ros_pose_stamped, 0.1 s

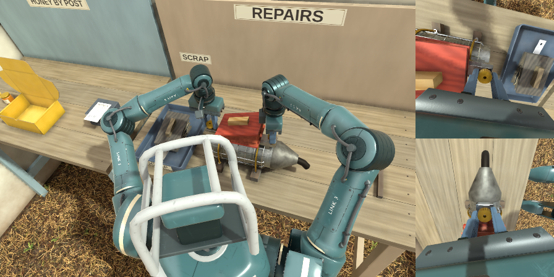R 454 -68 175, 1 1 -100, -98 -20 -1, 28. L 462 156 174, 0 -1 -100, 7 100 -1, 28. Base. Camera -171 -165 921, 57 31 -76, 33 -93 -13
right_pose: {position: {x: 0.4536, y: -0.0677, z: 0.1746}, orientation: {x: -0.776, y: 0.630, z: 0.001, w: 0.005}}
right_gripper: {position: 0.0280}
left_pose: {position: {x: 0.4620, y: 0.1562, z: 0.1736}, orientation: {x: -0.037, y: -0.999, z: 0.004, w: 0.000}}
left_gripper: {position: 0.0279}
base: {forward: 0.0000, left: 0.0000, turn_left: 0.000}

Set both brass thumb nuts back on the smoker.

right_pose: {position: {x: 0.4528, y: -0.0679, z: 0.1716}, orientation: {x: -0.665, y: 0.747, z: 0.005, w: -0.002}}
right_gripper: {position: 0.0430}
left_pose: {position: {x: 0.4620, y: 0.1562, z: 0.1736}, orientation: {x: -0.197, y: -0.980, z: 0.004, w: 0.001}}
left_gripper: {position: 0.0429}
base: {forward: -0.0001, left: 0.0000, turn_left: 0.000}
